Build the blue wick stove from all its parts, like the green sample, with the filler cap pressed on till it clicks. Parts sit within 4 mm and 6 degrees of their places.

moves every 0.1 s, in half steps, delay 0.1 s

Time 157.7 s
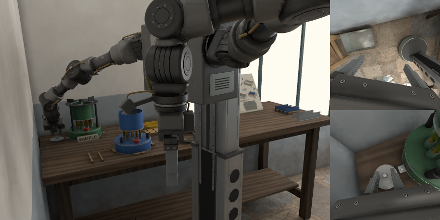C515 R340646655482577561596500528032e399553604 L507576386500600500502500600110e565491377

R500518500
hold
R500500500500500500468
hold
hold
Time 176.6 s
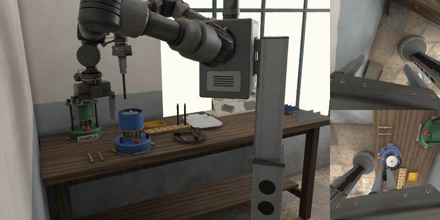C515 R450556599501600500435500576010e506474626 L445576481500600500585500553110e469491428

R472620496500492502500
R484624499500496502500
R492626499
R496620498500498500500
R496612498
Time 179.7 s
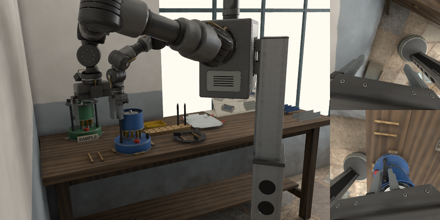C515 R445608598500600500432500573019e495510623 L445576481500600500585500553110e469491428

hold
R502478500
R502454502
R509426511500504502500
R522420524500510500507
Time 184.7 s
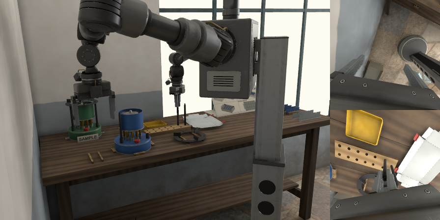C515 R521615689500600500557500582011e573517698 L445576481500600500585500553110e469491428

R453426462500510500500
R429452446500516500500e426470482
R414474435500518500500
R408482432500518500500
R410486431500518500500
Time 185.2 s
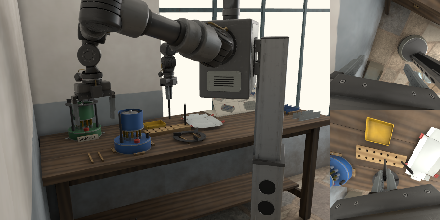C515 R504601676500600500567500574011e557509694 L445576481500600500585500553110e469491428

R412486431500518500500
R412484431500518500500
R412484429500518500500e405488446
R410484429500518502500e408474438
R410486431500518502500e412472431
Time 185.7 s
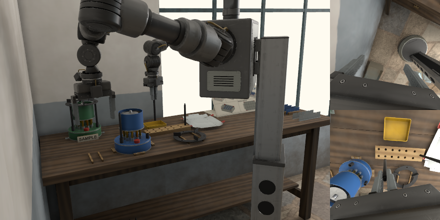C515 R484598660500600500577500564011e538508684 L445576481500600500585500553110e469491428

R412486433500518500500
R412484431500520500500
R412484431500520502500
R410486431500518502500
R416496437500516500500
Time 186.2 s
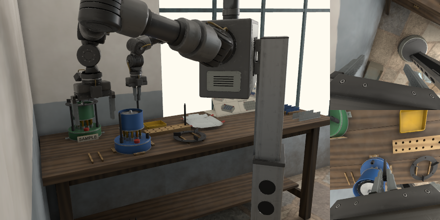C515 R462594643500600500586500550010e517504666 L445576481500600500585500553110e469491428

R429508444500514500500
R453522464500510502500
R479528484
R496522500
hold
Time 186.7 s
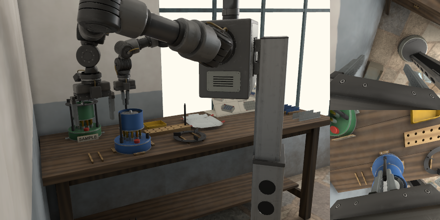C515 R449599634500600500590500543010e505509650 L445576481500600500585500553110e469491428

hold
hold
hold
hold
hold
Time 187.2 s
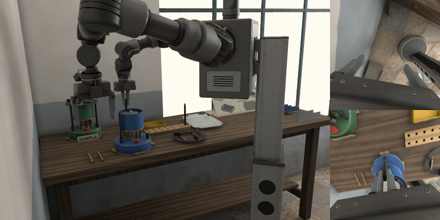C515 R449599634499600500590500543010e505510650 L445576481500600500585500553110e469491428

R500504500
R500508498
R500512498
R500512498
R500512500
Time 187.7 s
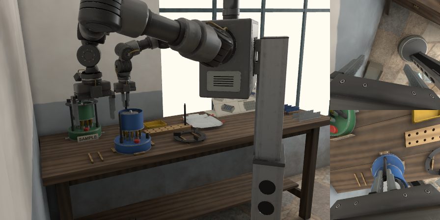C515 R449601633500600500590500543010e504511650 L445576481500600500585500553110e469491428

R500512500
R500512500
R500512500
R500512500
R500512500
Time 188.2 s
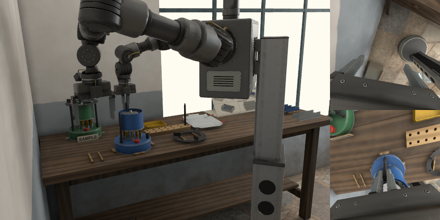C515 R449604633500600500590500543010e504513649 L445576481500600500585500553110e469491428

R500510500
R500510500
R500510500
R500512500
R500510500500502500510
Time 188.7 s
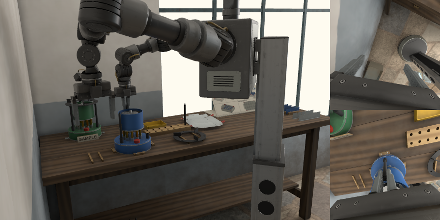C515 R449607633500600500590500543011e504515649 L445576481500600500585500553110e469491428

R500506500500502500509
hold
hold
hold
hold
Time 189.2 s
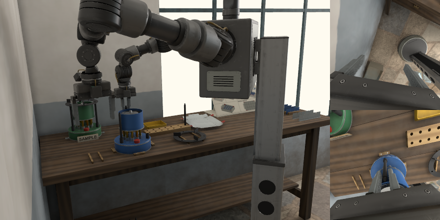C515 R449608633500600500591500542020e504516649 L445576481500600500585500553110e469491428

hold
hold
hold
hold
hold
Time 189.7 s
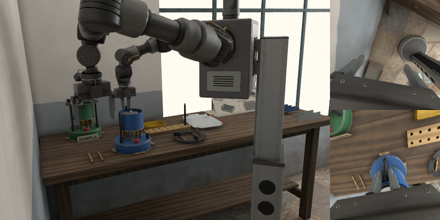C515 R449608633500600500591500542020e504516649 L445576481500600500585500553110e469491428

hold
hold
hold
hold
R500478500
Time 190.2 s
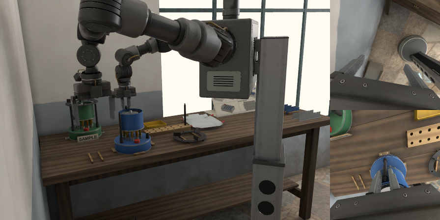C515 R449608633500600500591500542020e504516649 L445576481500600500585500553110e469491428

R500452500
R502420502
R508400505500502500500e515420509
R530394520500508500500e532404527
R553408534500516498506e550410546
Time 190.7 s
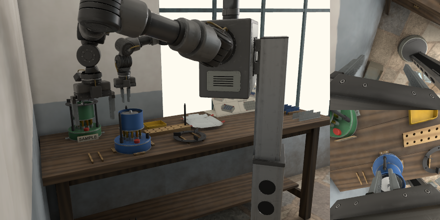C515 R450591634499600500591500541020e506506650 L445576481500600500585500553110e469491428

R579446551498524498500e566442573
R594482562498530498500
R600512568500532500500
R598526566500532500500
R598530564500532498500
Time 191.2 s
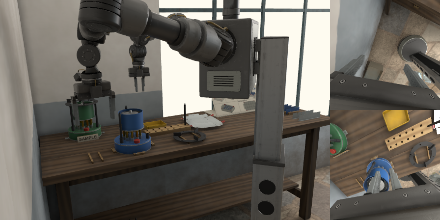C515 R473584649499600500599501517026e526495672 L445576481500600500585500553110e469491428

R598530564500532498500
R598530562500532498500
R600530564500532500500e594518560
R600530566500532500500
R598530566500530500500
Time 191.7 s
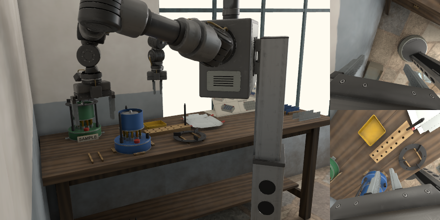C515 R495591664500600500600500492026e544500686 L445576481500600500585500553110e469491428

R598530564500530498500
R598530564500532498500
R598530564500532500500
R598530562500530500500
R591536558500528500500
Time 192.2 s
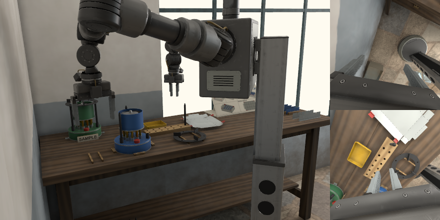C515 R519598680500600500594500466026e570507697 L445576481500600500585500553110e469491428

R579542551500526500500
R551544534500516500500e546520502
R523540516502508498500
R504524504
hold
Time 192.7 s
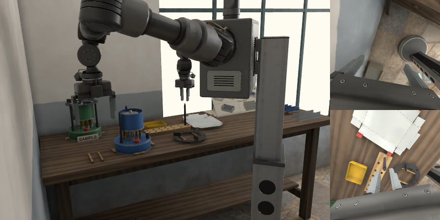C515 R533608689500600500588500452026e586513699 L446576481500600500585500553110e469491428

hold
hold
hold
hold
R498514500
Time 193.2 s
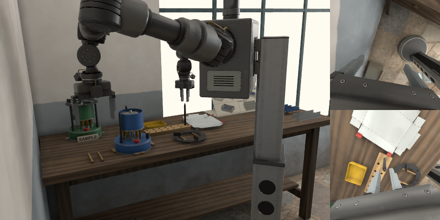C515 R533609689500600500588500452026e586513699 L445576481500600500585500553110e469491428

R500528502
R502544502e496528502
R502548502e494528503
R500544500
R498530500500500502500
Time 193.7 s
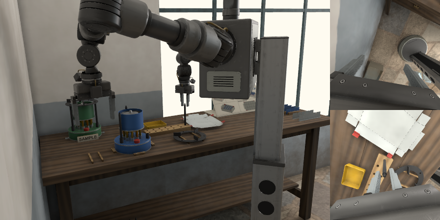C515 R533618689501600500588500452026e584518699 L445576481500600500585500553110e469491428

R500516498
hold
hold
R500500500500500500475
R500500500
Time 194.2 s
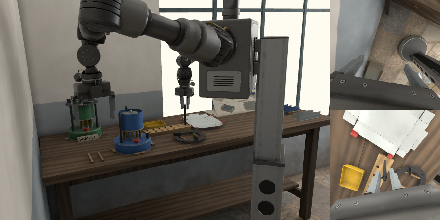C515 R533620689500600500588500452026e583519699 L445576481500600500585500553110e469491428

hold
hold
hold
hold
R500496500
R500480500
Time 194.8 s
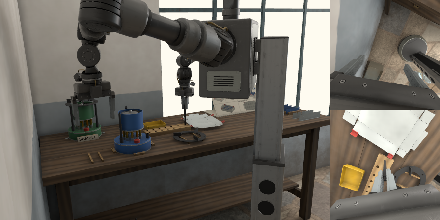C515 R533620689500600500588500452010e583519699 L445576481500600500585500553110e469491428

R498458498
R493432489500504500500
R484416475500508500500
R463430449500518500500
R445456426500526498500e427470494
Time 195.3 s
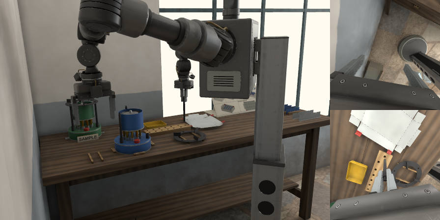C515 R531606686499600500586501448010e585515699 L445576481500600500585500553110e469491428

R434478411500530498500e403478488
R430486410498532500500e400480483
R434490405498534500500
R436490407498534500500
R436490407500532500500
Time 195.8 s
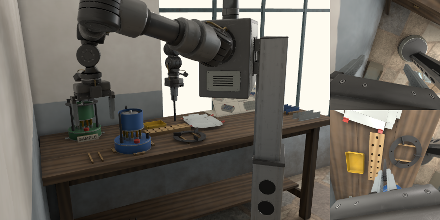C515 R514601664500600500569500427010e564510696 L445576481500600500585500553110e469491428

R434488407500532500500
R432490406500534500500e395484449
R432490408498534500500e401470440
R432488408500534502500e404468434
R434488407500532500500e408484430
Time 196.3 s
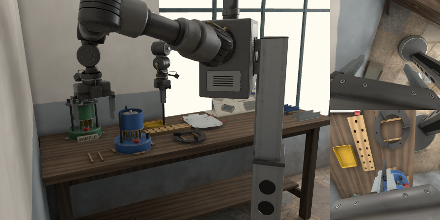C515 R498599641500600500546500411010e537506684 L445576481500600500585500553110e469491428

R434490407500532500500e413496427
R434490409498532500500e421494422
R436492413500532502500e432498428
R441492421500528502500e440502429
R459504443500520500500e458510449
